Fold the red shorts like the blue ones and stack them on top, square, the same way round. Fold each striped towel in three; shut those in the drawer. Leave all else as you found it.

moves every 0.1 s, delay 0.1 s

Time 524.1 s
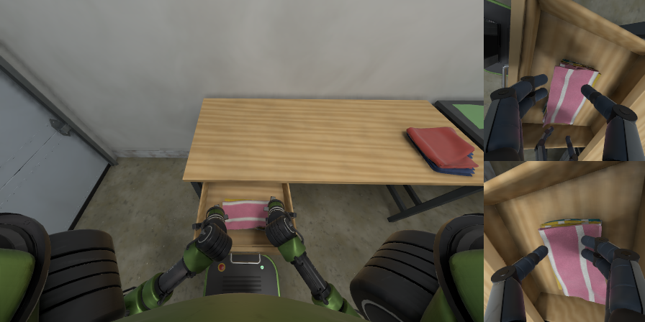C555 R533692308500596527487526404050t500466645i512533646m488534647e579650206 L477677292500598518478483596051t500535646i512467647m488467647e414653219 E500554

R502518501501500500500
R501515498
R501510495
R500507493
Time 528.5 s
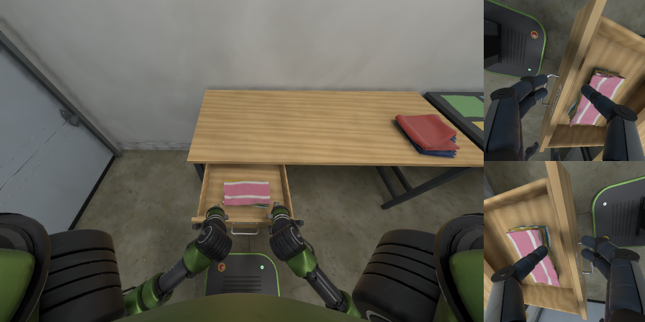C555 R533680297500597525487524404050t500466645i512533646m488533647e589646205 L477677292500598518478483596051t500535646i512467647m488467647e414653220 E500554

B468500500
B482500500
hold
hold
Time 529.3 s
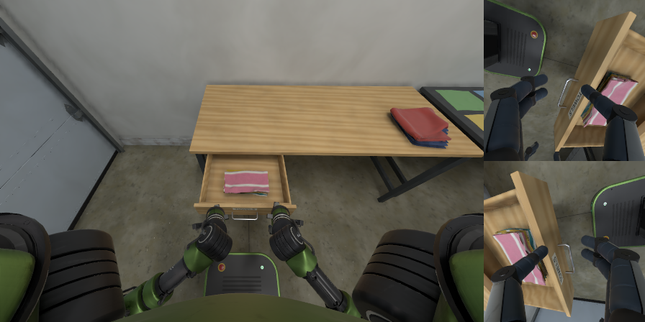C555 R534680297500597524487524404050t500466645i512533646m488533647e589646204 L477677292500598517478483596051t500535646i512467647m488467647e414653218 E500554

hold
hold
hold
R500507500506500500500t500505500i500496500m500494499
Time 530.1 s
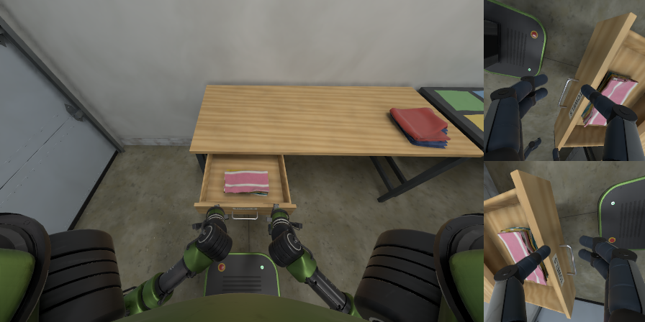C555 R534683297500594534488534407042t500470645i512530646m488528646e596643205 L477677292500598518478483596051t500535646i512467647m488467647e414653219 E500554

R499523501518497499500t500504500i500495500m500495500
R499523501519498499500t500504500i500495500m500495500
R499523502518498500500t500504500i500495500m500496500
R498522504518498500500t500504500i500495500m500495500
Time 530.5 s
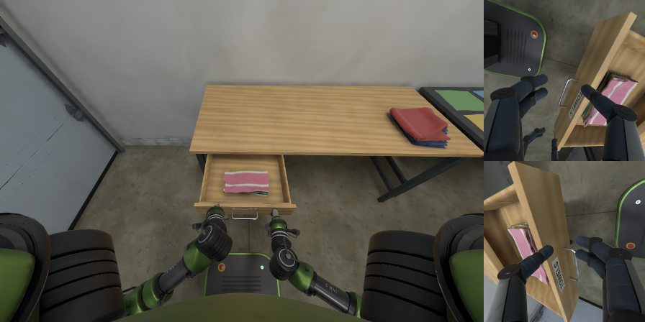C555 R533691298500585552491552415032t500475645i512525647m488523646e606640213 L477677292500598518478483596051t500535646i512467647m488467647e414653219 E500554

R499521506517498499500t500504500i500495500m500495500
R499521507517498498500t500504500i500495500
R499521507517498498500t500504500i500495500m500495500
R499521507517498498500t500504500i500495500m500495500
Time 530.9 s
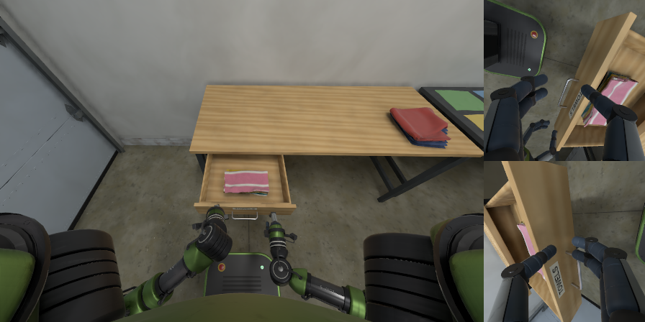C555 R533698300499573568493568427021t500480645i512519646m488518646e609641222 L477677292500598518478483596051t500535646i512467647m488467647e414653219 E500554

R499521507517499499500t500504500i500495500m500495500
R500521508517499499500t500504500i500495500m500495500
R499520507516499499500t500504500i500495500m500495500
R500514505511499499500t500504500i500495500m500495500
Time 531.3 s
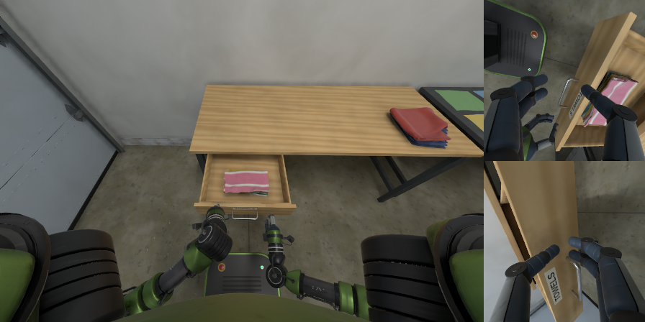C555 R533705303499558581495581442011t500485645i512513647m488513647e605645227 L477677292500598518478483596051t500535646i512467647m488467647e414653219 E500554

R499507502506499499500t500504500i500495500m500495500
Rt500504500i500495500m500495500
Rt500504500i500495500m500496500
Rt500504500m500497500
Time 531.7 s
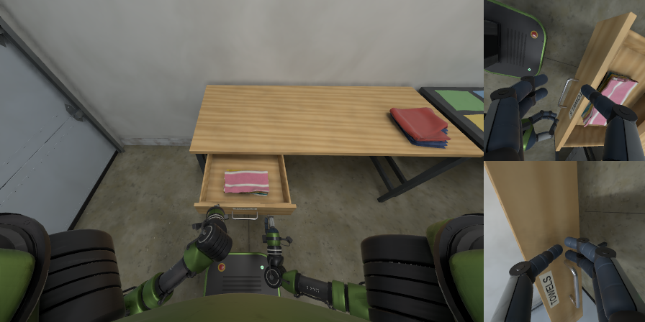C555 R533708304499550587497587450001t500489645i512508647m488507647e601647228 L477677292500598518478483596051t500535646i512467647m488467647e414653219 E500554

R500500500t500504500
R500500503t500506497i500494497m500494497
R500500509t500514492i500488494m500488494
R500500513t500520488i500482491m500482491
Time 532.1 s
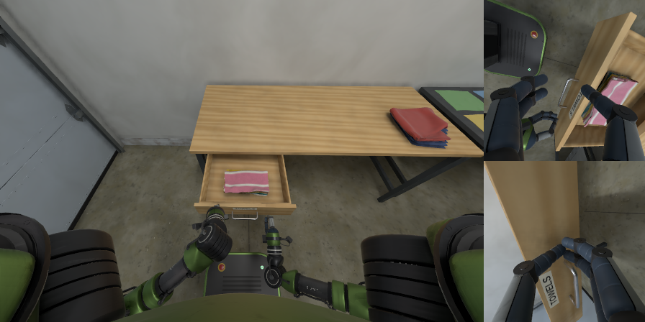C555 R533708305499550587497587450000t500494645i512504646m488504646e601647227 L477677292500598518478483596051t500535646i512467647m488467647e414653219 E500554

R500500514t500519489
R500500513m500485492
R500500513
R500499513
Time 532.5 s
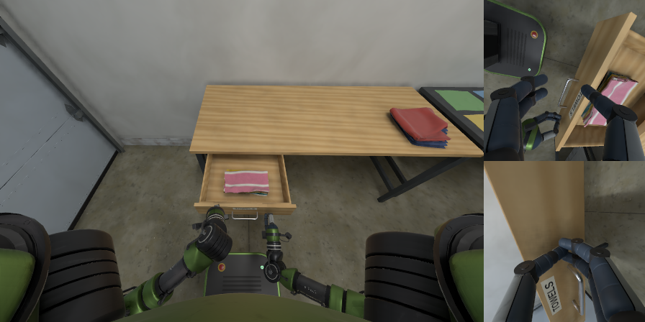C555 R533708309499550587497587450000t500497643i512501645m488500645e597648220 L477677292500598518478483596051t500535646i512467647m488467647e414653219 E500554

R500499514
R500499516t500516491i500487493m500486493
R499500521t500512494i500489495m500489495
R499500525t500508496i500492496m500492496
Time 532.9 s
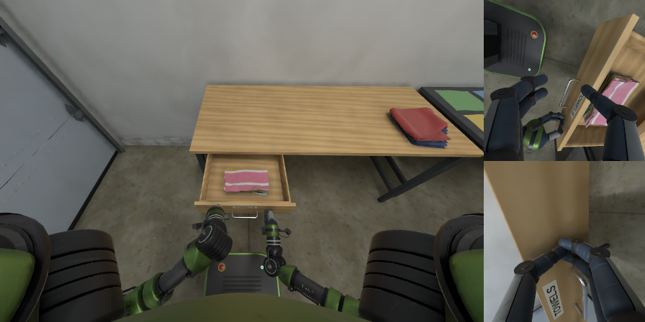C555 R533708314499550587497586450000t500497643i512501645m488500645e592649215 L477677292500598518478483596051t500535646i512467647m488467647e414653219 E500554

R499500529t500505498i500496498m500495498
R499500533t500502500i500498499m500498499
R500500536
R500500537t500503499i500496498m500496498
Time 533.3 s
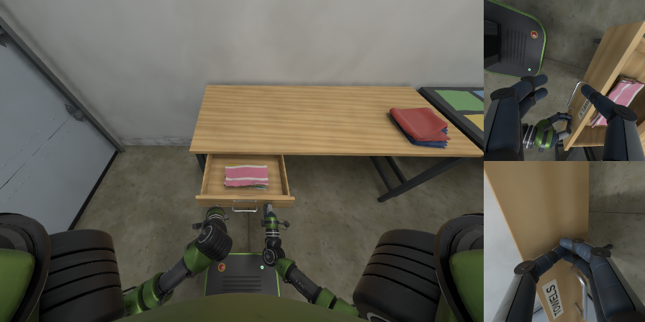C555 R533708322499550587497587450000t500497643i512502646m488502646e583651211 L477677292500598518478483596051t500535646i512467647m488467647e414653219 E500554

R500500538t500504498i500495498
R500500538t500505498m500494498
R500500539i500494497m500494497
R500500539t500506497i500493497m500493497
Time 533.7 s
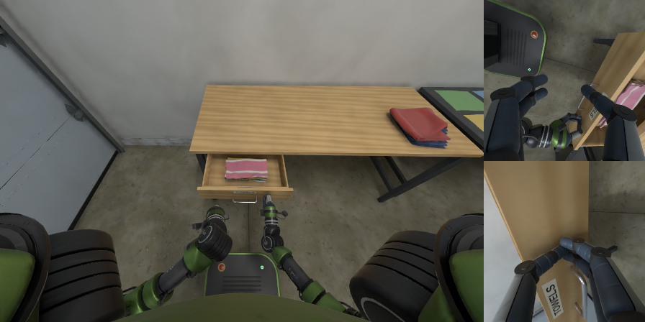C555 R532708335499550587497587450000t500497643i512503646m488502646e572654213 L477677292500598518478483596051t500535646i512467647m488467647e414653219 E500554

R500500539
R500500538t500507496i500492496m500492496
R500500538t500508496i500491496
R499500538t500509496m500491496
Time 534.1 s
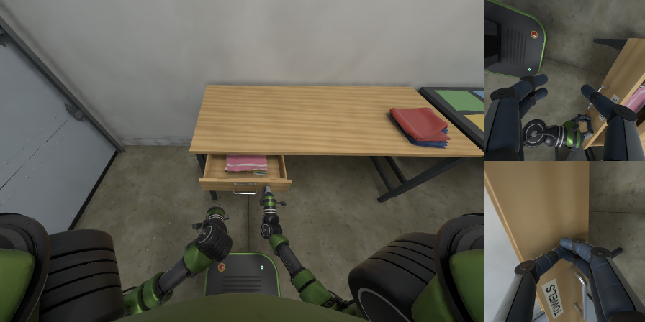C555 R532708347499550587497587450000t500497643i512502646m488502646e565657220 L477677292500598518478483596051t500535646i512467647m488467647e414653219 E500554

R499499539t500508496
R500499539t500507497i500493497m500493497
R500499539t500507496i500492496m500492496
R500500538t500504498i500494497m500494497
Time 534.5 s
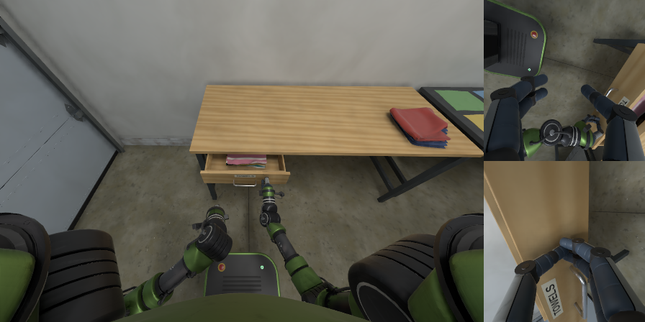C555 R532708360499550587497587450000t500498643i512502646m488502646e559659229 L477677292500598518478483596051t500535646i512467647m488467647e414653219 E500554

R500500538t500500501i500497499m500497499
R500500537t500501500
R500499534t500502499i500496498m500496498
R500499531i500496498m500496498
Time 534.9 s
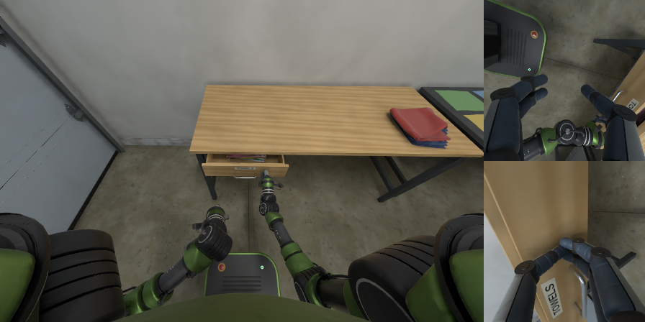C555 R532708372499550587497587450000t500497644i512503646m488503646e555660240 L477677292500598518478483596051t500535646i512467647m488467647e414653219 E500554

R499499526t500504499i500495498m500495498
R499499522t500505498i500494497m500494497
R499499518t500506497i500493497m500493497
R500500514t500505497i500494497m500494497
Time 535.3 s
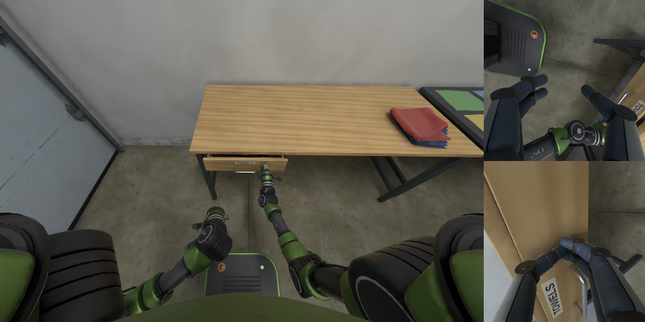C555 R532708381499550587497587450000t500497643i512503646m488503646e553660248 L477677292500598518478483596051t500535646i512467647m488467647e414653219 E500554

R500500511t500506497i500493497m500493497
R500500507t500505498
R500500504t500504498i500494497
Rt500501500i500497499m500497499
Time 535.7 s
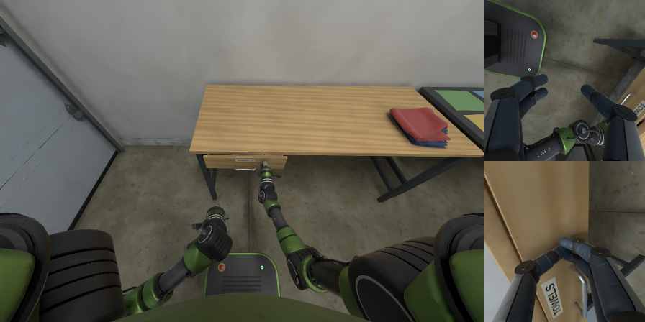C555 R532708385499550587497587450000t500498643i512502646m488502646e552659253 L477677292500598518478483596051t500535646i512467647m488467647e414653219 E500554

hold
Rt500503499i500496498m500496498
hold
Ri500495498
Rt500505498i500494497m500494497
hold
Rt500506497i500493497m500493497
Rt500507497
Rt500507496i500492496m500492496
hold
R500499499t500508496i500492496m500492496
Rt500510495i500490495m500490495
R500499500t500511494
R500499503t500512493i500489494m500489494
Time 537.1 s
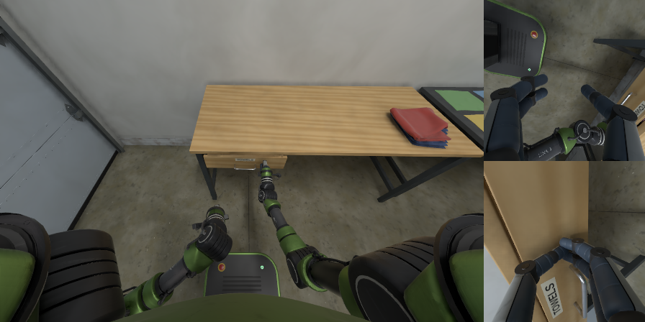C555 R532708386499550587497587450000t500498643i512502646m488502646e552659253 L477677292500598517478483596051t500535646i512467647m488467647e414653219 E500554

R500499506t500512493i500489494m500489494
R500499509t500510495i500490495m500489495
R500499511t500506498i500493497m500493497
R500499511t500502500i500496499m500496499
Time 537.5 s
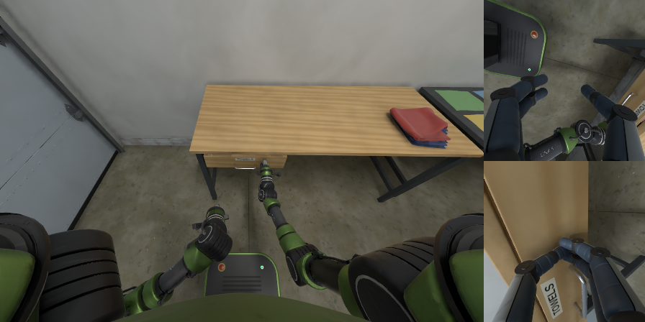C555 R532708388499550587497586450000t500498643i512501645m488501645e552659255 L477677292500598518478483596051t500535646i512467647m488467647e414653219 E500554

R500499510t500500501i500498499m500497499
R500499509i500498499m500499499
R500498509i500498499m500498499
Rt500501500
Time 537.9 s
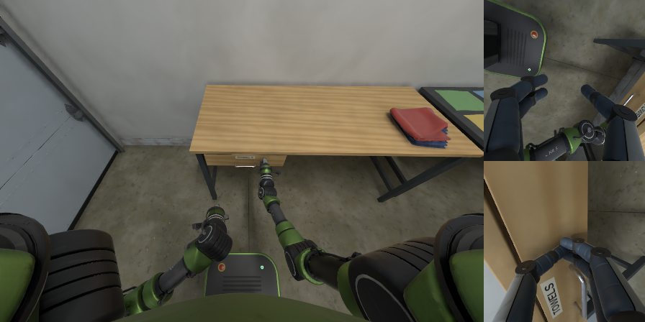C555 R532708391499550587497587450000t500497644i512503646m488503646e551659258 L477677292500598518478483596051t500535646i512467647m488467647e414653219 E500554

Rt500501499i500497498m500496498
Ri500496498
Rt500502499i500495498m500495498
Rt500506498i500493497m500493497
Rt500507497i500492496m500492496
R500499501t500506498i500493497m500493497
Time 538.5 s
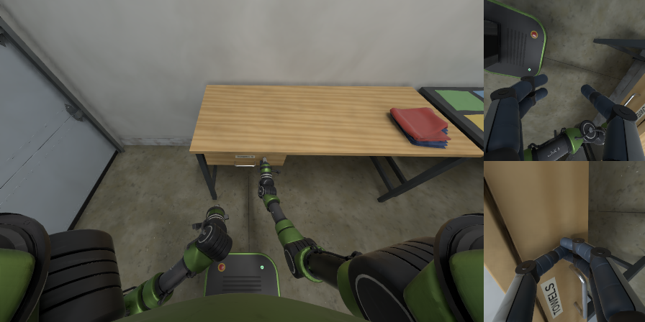C555 R532708392499550587497586450000t500498643i512502646m488502646e551658259 L477677292500598517478483596051t500535646i512467647m488467647e414653219 E500554

R500499502t500505498m500492497
Rt500501500i500496499m500495499
R500500503t500500499m500496499
Rm500496498
R500499502t500501500
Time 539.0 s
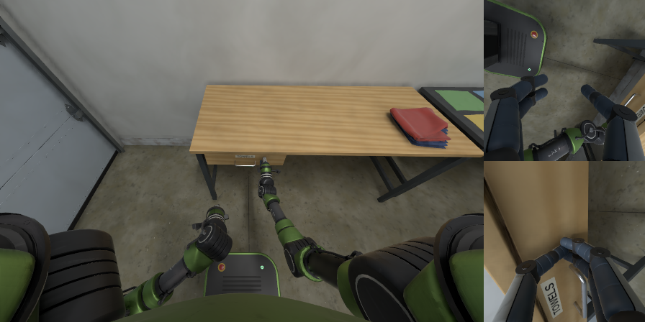C555 R532708393499550587497586450000t500497643i512502646m488502647e550658260 L477677292500598517478483596051t500535646i512467647m488467647e414653219 E500554

Rt500501500
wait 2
R500499502
R501499503
R501499504
R501499505
hold
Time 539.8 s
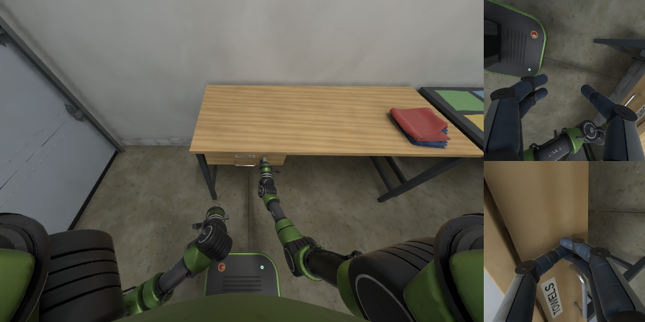C555 R532708393499550586497586450000t500498643i512503646m488502646e550658261 L477677292500598518478483596051t500535646i512467647m488467647e414653219 E500554

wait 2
R500499497
R501499488
R501499475t500499501i500498499m500498499
R501499462
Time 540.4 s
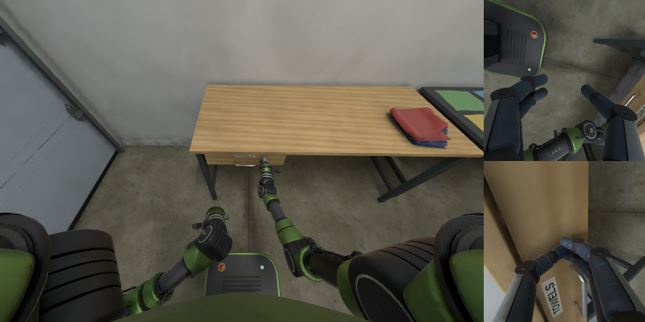C555 R532708392499550587497587450000t500497644i512502646m488502646e551658259 L477677292500598517478483596051t500535646i512467647m488467647e414653219 E500554

R500495453t500501500
R500492451
R500492464t500502499i500498498
Rt500502499i500497498m500497498
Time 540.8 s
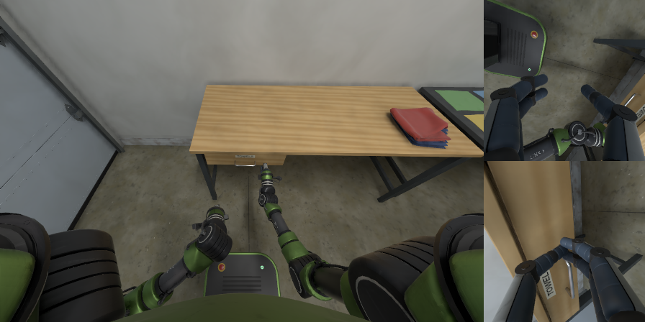C555 R532707379499550586497586450000t500497644i512503646m488502646e554660245 L477677292500598518478483596051t500535646i512467647m488467647e414653219 E500554

Rt500503499i500496498m500496498
Rt500505497i500494497m500494497
Rt500506497
Rt500506497i500493497m500493497
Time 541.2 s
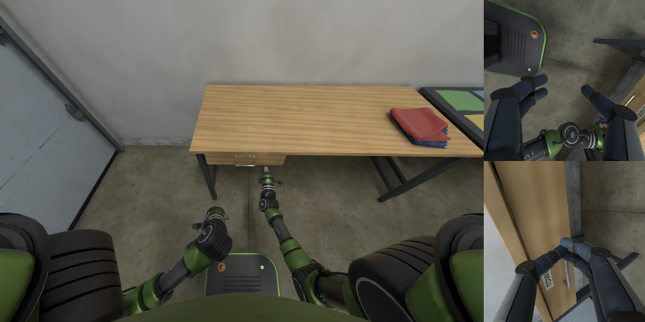C555 R532706374499550587497586450000t500497644i512502646m488502646e555660241 L477677292500598517478483596051t500535646i512467647m488467647e414653219 E500554

Rt500508496i500492496m500492496
Rt500509496i500491496m500491496
R501499498
hold
Rt500507496i500493496m500493496
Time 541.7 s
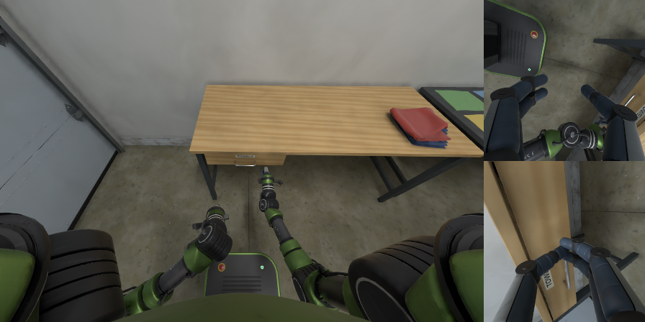C555 R532706374499550587497587450000t500498643i512502646m488502646e555660241 L477677292500598517478483596051t500535646i512467647m488467647e414653219 E500554

Rt500506497i500493497
Rt500507496i500492496
Rt500510494i500490495m500490495
Rt500511493i500489494m500489494
Rt500512493i500488494m500488494
R501494488497500500500t500504497i500496497m500496497
R503486472494500500500t500481503i500519502m500519502
R505479457491500501500t500461504i500541502m500541502
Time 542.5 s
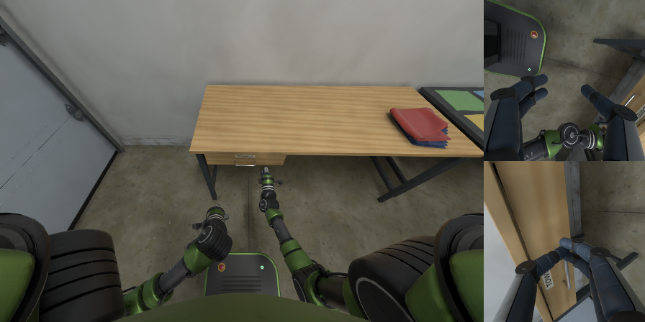C555 R532706373499551586497586449000t500499642i512502645m488502645e556660239 L477677292500598517478483596051t500535646i512467647m488467647e414653219 E500554

R506475450490501501500t500456503i500538502m500538502
R506474449490501501500t500469501
R506474449489501501500t500483499i500516498m500516498
R506474449489500501500i500510499
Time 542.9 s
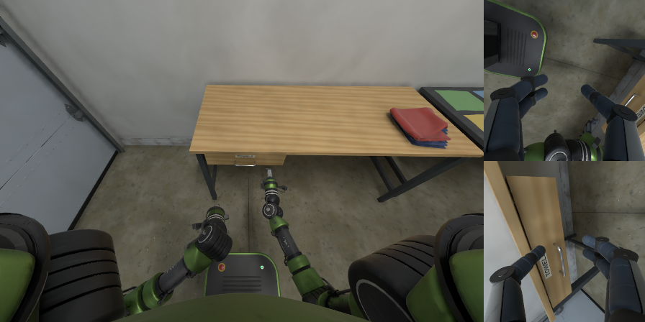C555 R534699358499560580496580440063t500458646i512538648m488538648e561659224 L477677292500598518478483596051t500535646i512467647m488467647e414653219 E500554

R506474449489500501500
R506475449489500501500t500499500m500503500
R506475450489501501500
R505481461491500500500
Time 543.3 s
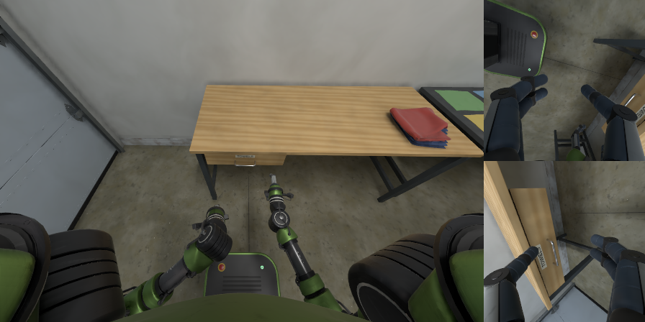C555 R536691341499569572494572431080t500451645i512548647m488547646e568654209 L477677292500598517478483596051t500535646i512467647m488467647e414653219 E500554

R503489477
hold
R500499498
hold
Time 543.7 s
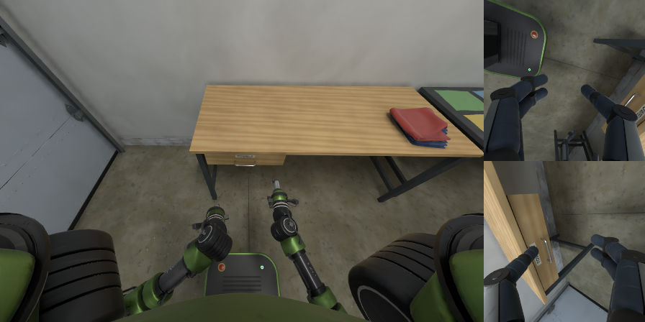C555 R538686332499574567494567426080t500451646i512548647m488548647e572650203 L477677292500598518478483596051t500535646i512467647m488467647e414653219 E500554

hold
hold
hold
hold
